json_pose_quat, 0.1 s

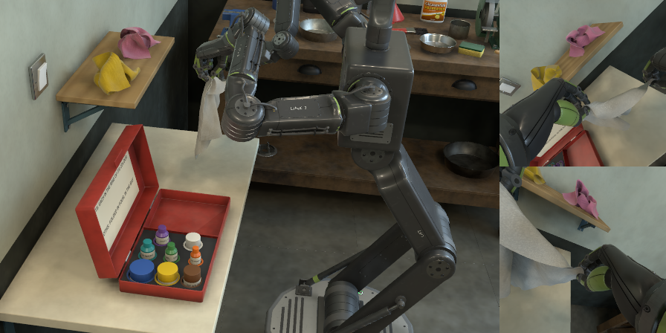R 442 -147 1060, 39 7 -92, 89 -28 36, 0, tips 16 45 123, 23 54 124, 4 51 123, -10 43 56, -22 41 51. L 464 23 1154, 11 -4 -99, -96 25 -11, 0, tips 19 -45 121, 25 -58 125, 5 -52 122, -10 -43 56, -22 -42 51. Base. Camera 212 1746 1965, 6 -84 -53, -99 -10 5
{"right": {"position": [0.442, -0.147, 1.060], "rotation": [0.092, 0.780, 0.592, 0.182], "gripper": 0.000, "thumb": [0.016, 0.045, 0.123], "index": [0.023, 0.054, 0.124], "middle": [0.004, 0.051, 0.123], "ring": [-0.010, 0.043, 0.056], "little": [-0.022, 0.041, 0.051]}, "left": {"position": [0.464, 0.023, 1.154], "rotation": [0.031, -0.612, 0.789, -0.048], "gripper": 0.000, "thumb": [0.019, -0.045, 0.121], "index": [0.025, -0.058, 0.125], "middle": [0.005, -0.052, 0.122], "ring": [-0.010, -0.043, 0.056], "little": [-0.022, -0.042, 0.051]}, "base": [0.000, 0.000, 0.000]}

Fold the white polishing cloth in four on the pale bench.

{"right": {"position": [0.440, -0.162, 1.068], "rotation": [0.111, 0.751, 0.635, 0.141], "thumb": [0.020, 0.074, 0.107], "index": [0.020, 0.040, 0.118], "middle": [0.005, 0.039, 0.116], "little": [-0.021, 0.041, 0.051]}, "left": {"position": [0.459, 0.015, 1.145], "rotation": [0.034, -0.611, 0.789, -0.052], "thumb": [0.019, -0.070, 0.108], "index": [0.021, -0.042, 0.118], "middle": [0.005, -0.044, 0.118], "little": [-0.021, -0.041, 0.052]}}
